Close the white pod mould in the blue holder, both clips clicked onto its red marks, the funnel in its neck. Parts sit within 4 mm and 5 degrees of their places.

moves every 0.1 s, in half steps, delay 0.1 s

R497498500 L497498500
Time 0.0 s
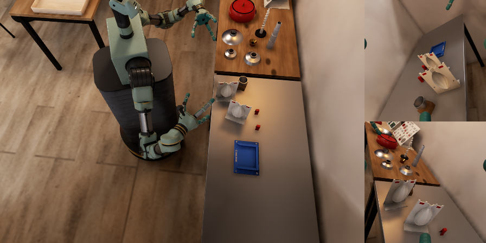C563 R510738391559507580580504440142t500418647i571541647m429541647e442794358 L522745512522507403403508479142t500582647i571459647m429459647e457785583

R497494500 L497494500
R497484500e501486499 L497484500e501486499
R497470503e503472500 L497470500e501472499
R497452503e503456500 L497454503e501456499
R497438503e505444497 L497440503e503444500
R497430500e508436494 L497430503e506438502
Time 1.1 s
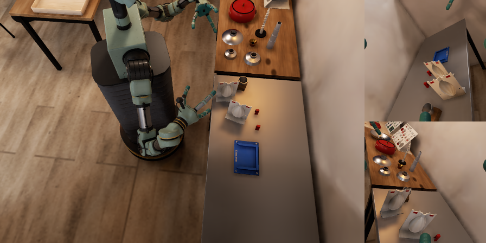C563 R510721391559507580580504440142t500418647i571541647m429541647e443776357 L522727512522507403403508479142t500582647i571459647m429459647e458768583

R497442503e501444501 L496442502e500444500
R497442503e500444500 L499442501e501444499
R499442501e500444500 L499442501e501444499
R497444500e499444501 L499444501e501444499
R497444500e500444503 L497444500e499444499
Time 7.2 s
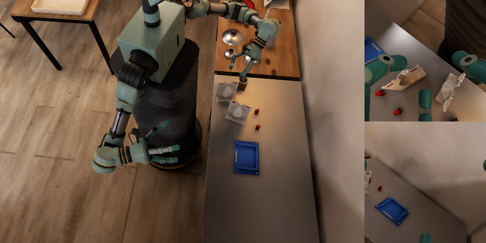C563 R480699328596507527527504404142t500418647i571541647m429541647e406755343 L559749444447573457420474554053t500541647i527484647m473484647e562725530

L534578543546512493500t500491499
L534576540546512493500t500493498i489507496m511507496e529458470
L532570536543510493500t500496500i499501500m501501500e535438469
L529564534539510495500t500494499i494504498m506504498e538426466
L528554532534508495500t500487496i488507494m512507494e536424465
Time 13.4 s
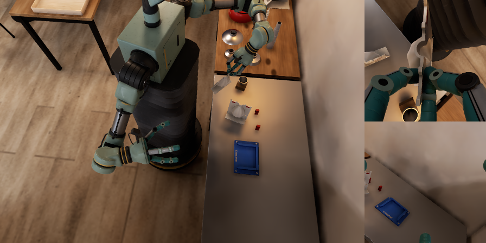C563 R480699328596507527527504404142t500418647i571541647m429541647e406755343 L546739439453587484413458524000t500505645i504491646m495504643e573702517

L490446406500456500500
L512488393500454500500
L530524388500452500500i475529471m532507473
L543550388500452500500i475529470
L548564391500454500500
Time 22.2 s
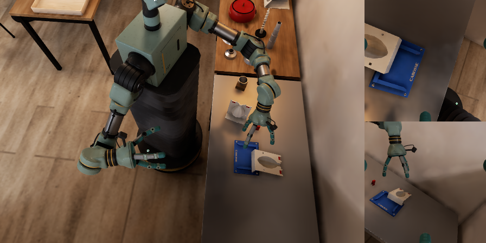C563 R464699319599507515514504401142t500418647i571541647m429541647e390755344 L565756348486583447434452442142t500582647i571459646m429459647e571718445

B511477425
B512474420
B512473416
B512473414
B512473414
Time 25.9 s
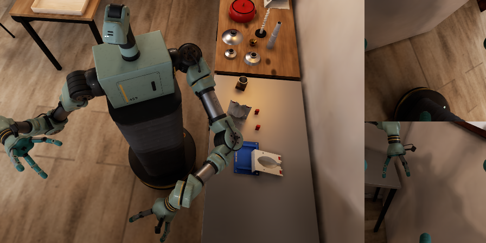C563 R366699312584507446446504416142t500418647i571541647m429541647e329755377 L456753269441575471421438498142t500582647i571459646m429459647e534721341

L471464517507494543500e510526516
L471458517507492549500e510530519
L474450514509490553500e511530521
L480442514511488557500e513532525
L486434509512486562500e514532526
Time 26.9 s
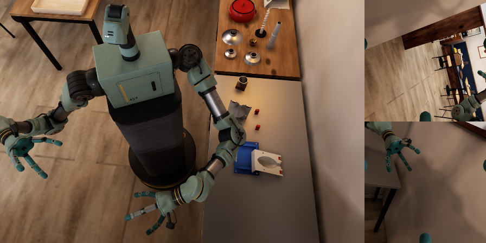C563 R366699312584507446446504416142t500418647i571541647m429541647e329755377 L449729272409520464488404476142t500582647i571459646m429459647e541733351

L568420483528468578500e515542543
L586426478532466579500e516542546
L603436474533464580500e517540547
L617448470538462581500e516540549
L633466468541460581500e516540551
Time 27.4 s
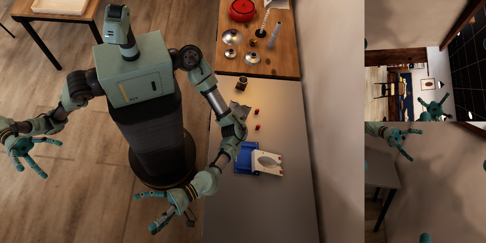C563 R366699312584507446446504416142t500418647i571541647m429541647e329755377 L464714266419482444544419461142t500582647i571459646m429459647e546740361

L644484470545460579500e515540553
L653506472547460579500e515538556
L657526479550460579500e515534559
L662546486553458576500e517532560
L665566494555454570500e518528561
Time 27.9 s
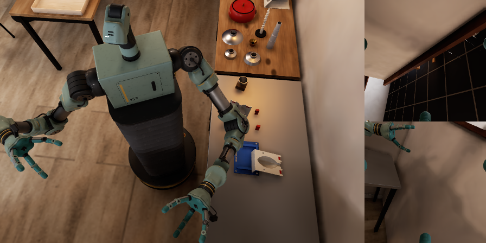C563 R366699312584507446446504416142t500418647i571541647m429541647e329755377 L494713259452470417587470461142t500582647i571459646m429459647e550747372

L665586504556454563500e520526563
L656604517560454559500e520522563
L645616532563456553500e520518563
L640614546562456536500e521512561
L637604559559458515500e525504559
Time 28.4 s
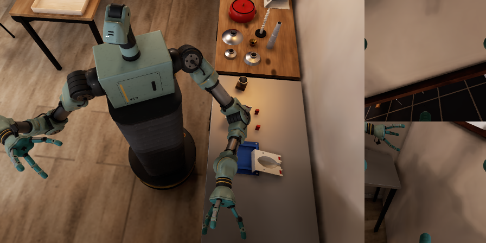C563 R366699312584507446446504416142t500418647i571541647m429541647e329755377 L529735261493500400597523493142t500582647i571459646m429459647e554751385

L633592572558460495500e529496555
L627584583560466483500e529492552
L615580593561472479500e529490549
L607572602561478476500e527488548
L593566609561482476500e528486546
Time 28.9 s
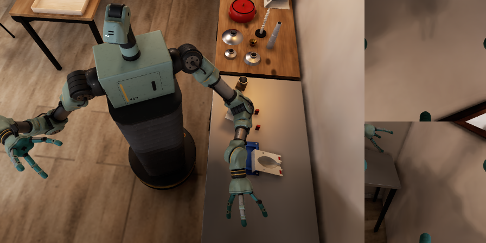C563 R366699312584507446446504416142t500418647i571541647m429541647e329755377 L555754277517538409597512523142t500582647i571459646m429459647e560750397

L584558614561486476500e527484545
L575548617561492476500e525482541
L568540619558496477500e522482541
L561530618558502477500e522482538
L555524616555504477500e519482536
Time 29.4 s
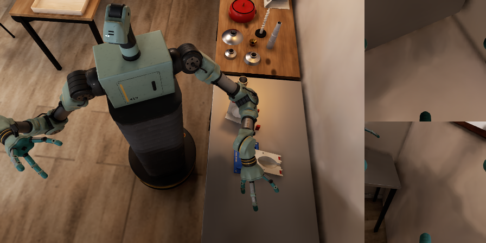C563 R366699312584507446446504416142t500418647i571541647m429541647e329755377 L569764298530564430595487529142t500582647i571459646m429459647e565747406

L551514612554506478500e519480533
L545508606551508478500e518480531
L542500601548512479500e517480529
L539496595545512479500e514482526
L535490590544514480500e514482523
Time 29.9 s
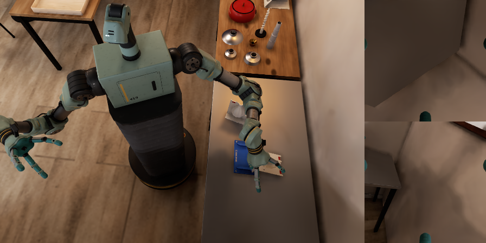C563 R366699312584507446446504416142t500418647i571541647m429541647e329755377 L579767320538580454592465515142t500582647i571459646m429459647e569743414

L534486583540514482500e514482520
L530482575537514482500e513482519
L527482566533514484500e511484518
L525482559530514484500e508486515
L523482552528512487500e508488512
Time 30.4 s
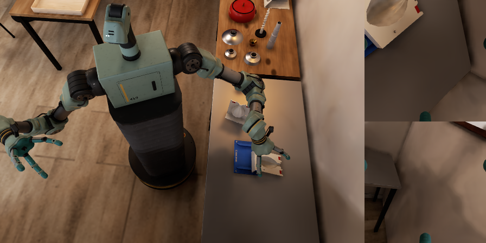C563 R366699312584507446446504416142t500418647i571541647m429541647e329755377 L586765336545585471587452495142t500582647i571459646m429459647e572739418

L518482546523512489500e506490511
L517484539521510489500e506490508
L513486533516508490500e505492507
L510488525512506492500e504492504
L508490518510504495500e503496503
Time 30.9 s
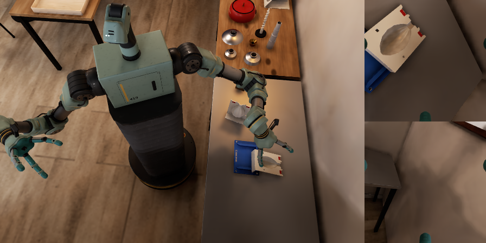C563 R366699312584507446446504416142t500418647i571541647m429541647e329755377 L590762345550584481582447480142t500582647i571459646m429459647e573737421

L505492512
L503494508504502498500
hold
hold
hold
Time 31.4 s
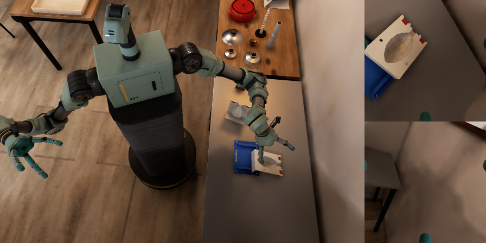C563 R366699312584507446446504416142t500418647i571541647m429541647e329755377 L590761346551584482581446477142t500582647i571459646m429459647e573736421

hold
hold
L499498501
L497498500
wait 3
L510516501499500513500
L520538502502500528500
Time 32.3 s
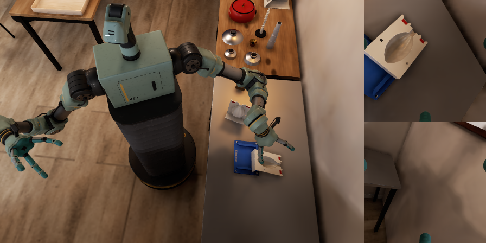C563 R366699312584507446446504416142t500418647i571541647m429541647e329755377 L590762346550585482581447477142t500582647i571459646m429459647e573737421

L534566501504500546500e483526498
L543586500506500556500e481530486
L548600497507500565500e480532469
L551604497507500568500e484524451
L549600498506500566500e489516434
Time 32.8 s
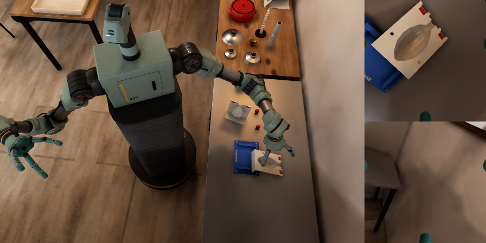C563 R366699312584507446446504416142t500418647i571541647m429541647e329755377 L599781345510599487596487475142t500582647i571459646m429459647e570742418

L547594498505500563500e491506420
L538582499505500555500
L530568500503500545500
L517544502503500530500
L509522502
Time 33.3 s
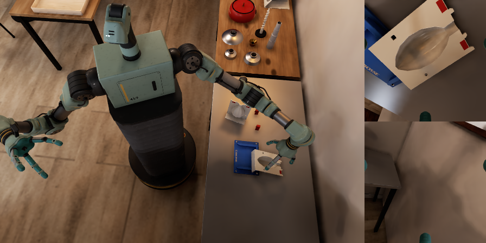C563 R366699312584507446446504416142t500418647i571541647m429541647e329755377 L604796345477597490595521475142t500582647i571459646m429459647e569741402

hold
hold
hold
hold
L492522501500498497500
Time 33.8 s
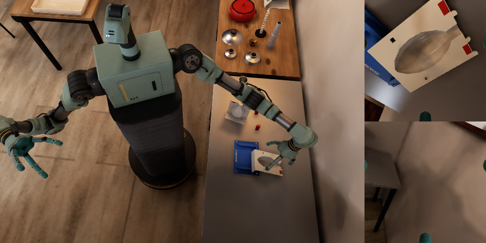C563 R366699312584507446446504416142t500418647i571541647m429541647e329755377 L605796345476597491595521475142t500582647i571459646m429459647e569740400

L483548498
L476566497500496497500
L479566497501498499500
L486544498
L493524499501500499500
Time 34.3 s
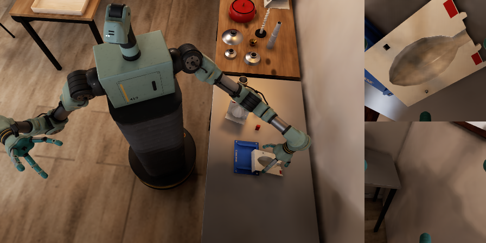C563 R366699312584507446446504416142t500418647i571541647m429541647e329755377 L601807344477597491595520477142t500582647i571459646m429459647e566745399

hold
hold
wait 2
L499504501
L497512500497500500500
L494518500
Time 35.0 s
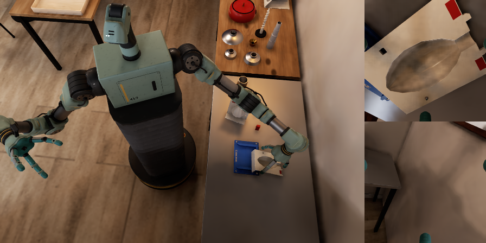C563 R366699312584507446446504416142t500418647i571541647m429541647e329755377 L601809344478597491595520477142t500582647i571459646m429459647e565745399

L493518499
L493516499
L492514501
L494510500
hold
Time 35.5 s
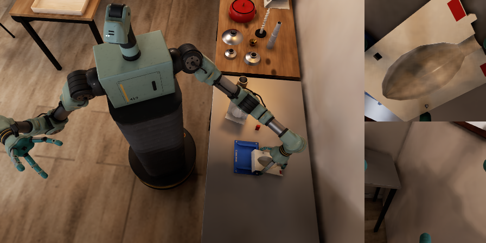C563 R366699312584507446446504416142t500418647i571541647m429541647e329755377 L600813343478597490595520477142t500582647i571459646m429459647e564747399

hold
hold
Lt500496500i496502500m504502500
Lt500495500i495503500
Lm504502500
Lt500502500i501499500m503502499
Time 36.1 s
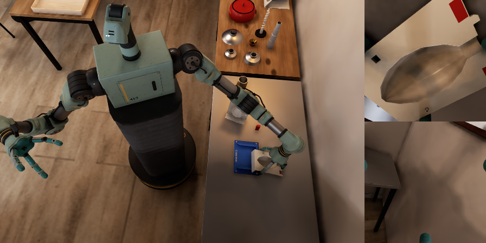C563 R366699312584507446446504416142t500418647i571541647m429541647e329755377 L600813343478597490595520477141t500580647i569461646m434462646e564747398

Lt500497502i494503503m505503502
Lt500489503i484509504m512507504
Lt500482504i476514505m521512505
Lt500482503i476513504m523512504
Lm523511504
Li476511504m522508504
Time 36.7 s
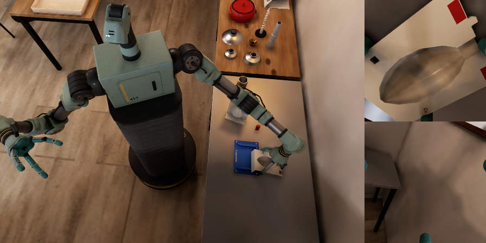C563 R366699312584507446446504416142t500418647i571541647m429541647e329755377 L600813343478597490595520477130t500573648i566465647m436468648e564747398

Lt500488502i474510503m522505503
Li473509504m523504503
Li475508504
hold
Li474507504m523503503
L496490502
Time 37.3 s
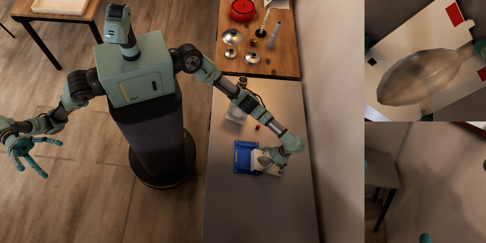C563 R366699312584507446446504416142t500418647i571541647m429541647e329755377 L600813343478597490595520477129t500571649i566465647m436466648e564747398

L495474503500500494500t500490502i474506504
L493460505498500487500i473504503m523504503
L492450506496500475500t500496501i477508503m521510504
L489448509494502465500e493522568
L486446509492504458500
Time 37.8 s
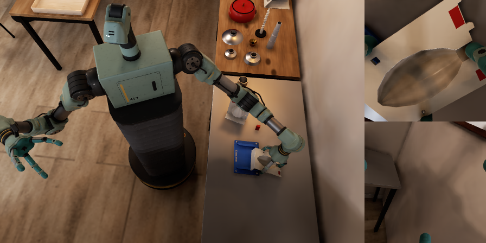C563 R366699312584507446446504416142t500418647i571541647m429541647e329755377 L599807344488599489597509476120t500561651i564471648m434469648e564749407

L484444510490504457500
L481442510490506457500
L478442510490506457500
L478444510489506455500
L477446511489506455500
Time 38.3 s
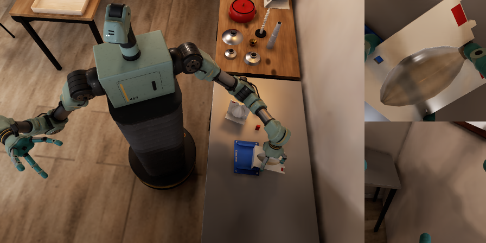C563 R366699312584507446446504416142t500418647i571541647m429541647e329755377 L597797345515597483594480473119t500561651i564472648m434470648e562751421

L475448513487506457500e478518550
L474452514487506457500
L472456513485506457500
L472462513486504456500
L471464515486502456500
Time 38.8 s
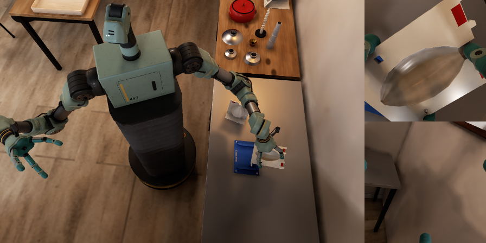C563 R366699312584507446446504416142t500418647i571541647m429541647e329755377 L593787347546585472581448473119t500560651i564472648m434470648e557755431

L470470513485500457500
L468476515483498456500
L470482513483496456500
L468486515483494456500
L470490513485492457500
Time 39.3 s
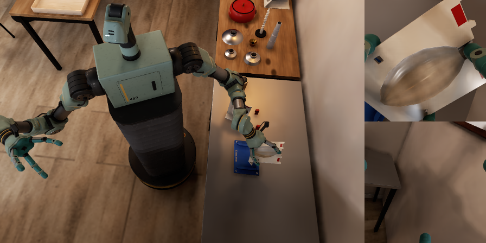C563 R366699312584507446446504416142t500418647i571541647m429541647e329755377 L588782349567566466564426480119t500560651i564472648m434470648e549760439

L468496515485490457500
L470502513485488457500
L468506512485486457500
L471510512485484457500
L471516512487482457500
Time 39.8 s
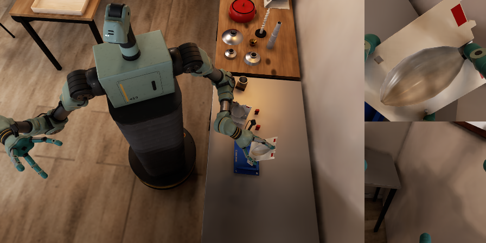C563 R366699312584507446445504416142t500418647i571541647m429541647e329755377 L583782352585540466540409493119t500560651i564472648m434470648e539766441

L472520510489480458500
L472522510489480458500
L475524510490478460500
L477528511490478460500
L479528508492478464500
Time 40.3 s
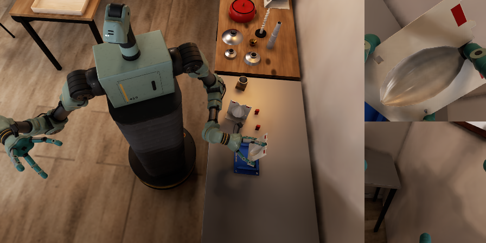C563 R366699312584507446445504416142t500418647i571541647m429541647e329755377 L577786354597512477513401504119t500560651i564472648m434470648e527773436

L481524507492482469500
L485518505496488478500
hold
hold
hold
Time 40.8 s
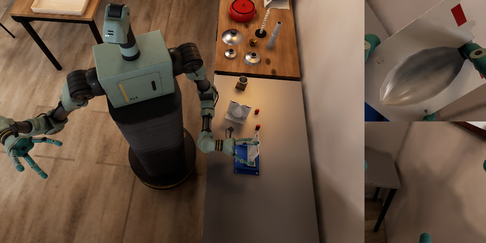C563 R366699312584507446446504416142t500418647i571541647m429541647e329755377 L574789355599494486495400508119t500560651i564472648m434470648e520776431

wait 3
L503498503
hold
hold
L506510505494498498500
L506520508491498495500
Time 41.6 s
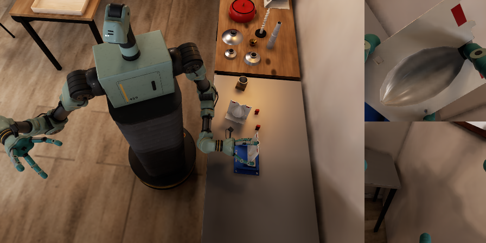C563 R366699312584507446446504416142t500418647i571541647m429541647e329755377 L575790355599493487494401510119t500560651i564472648m434470648e520776431

L505530507491498495500
L503532505494498495500
L502532504496498496500
L502530504498500496500
L501524508500500497500
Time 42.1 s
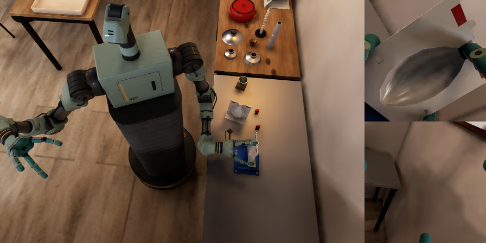C563 R366699312584507446446504416142t500418647i571541647m429541647e329755377 L575796356599489489491401513119t500560651i564472648m434470648e518777428

L502516510503500497500
L502508510504500498500
L502506504507500498500
L500504500510500498500m523505503
L501506499511500499500
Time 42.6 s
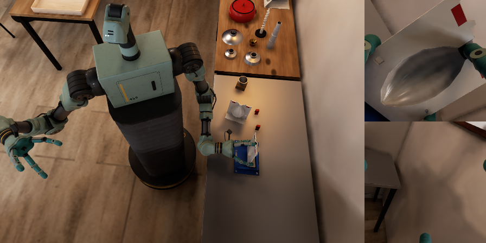C563 R366699312584507446445504416142t500418647i571541647m429541647e329755377 L575799356598488488489401509119t500560651i563472648m434471648e517777428

L501506499511500499500
L501506499510500498500
L500506497510500498500
L500508497510500498500
L500508497508500499500
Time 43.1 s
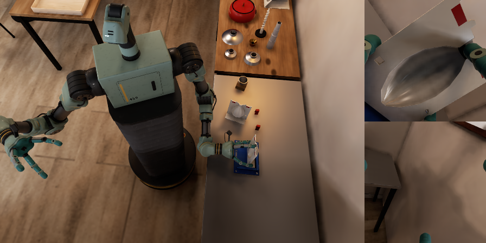C563 R366699312584507446446504416142t500418647i571541647m429541647e329755377 L575800355598487487488401504119t500560651i563472648m434471648e518777427

L500508497508500499500
L501506499
hold
hold
hold
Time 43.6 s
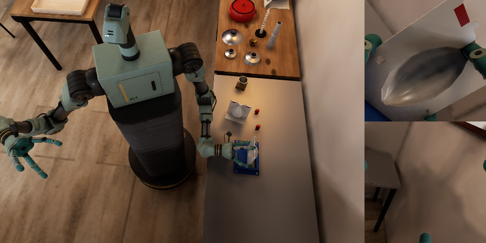C563 R366699312584507446446504416142t500418647i571541647m429541647e329755377 L575801355598487487487401500118t500560651i563474649m434471648e518777426

Lt500501500i480504502m522506503
Lt500506500i487501503m516502504
Lt500514498i499493501m504495502
Lt500519496i508488499m496490499
Lt500515496i509487497m495490498
Li508490497m495492498
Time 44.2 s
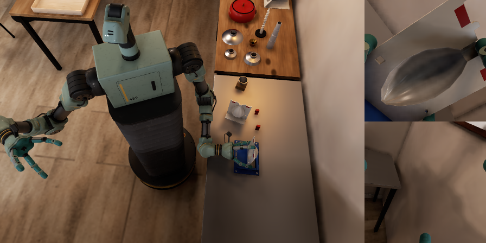C563 R366699312584507446446504416142t500418647i571541647m429541647e329755377 L575801355598488487488401500142t500579648i569464648m429463647e518777426

Li502495498m498493498
Li499498500m501497500
L499498501m502500500
L492496501
L480492498
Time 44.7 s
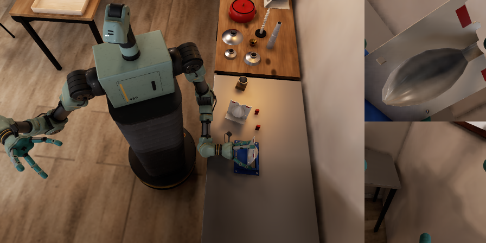C563 R366699312584507446446504416142t500418647i571541647m429541647e329755377 L575801355598488487487401500142t500582647i571459647m429459646e518778426

L465486501
L454476504t500496500i496502500m504502500
L448454508500500506500t500488500i490506500m511506500
L455428508501500511500t500488500i490506500m511506500
L472402507503500521500t500490500i491505500m510506500
